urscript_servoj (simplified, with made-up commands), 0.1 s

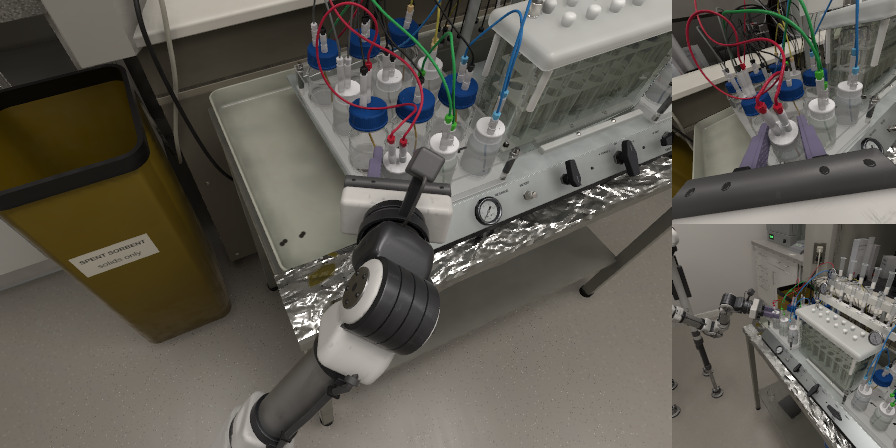R joints -97 43 50 125 -6 -80 -31, 588 498 907, 52 82 -24, 85 -53 2, 37. Torso joints 457. Camera 378 207 1283, 22 52 -83, 91 -41 -1
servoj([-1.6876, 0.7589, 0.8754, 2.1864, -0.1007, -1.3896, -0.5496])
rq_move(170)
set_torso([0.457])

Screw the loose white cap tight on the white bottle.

servoj([-1.8464, 0.7618, 0.8739, 2.1344, -0.5495, -1.1832, -0.2580])
rq_move(191)
set_torso([0.455])
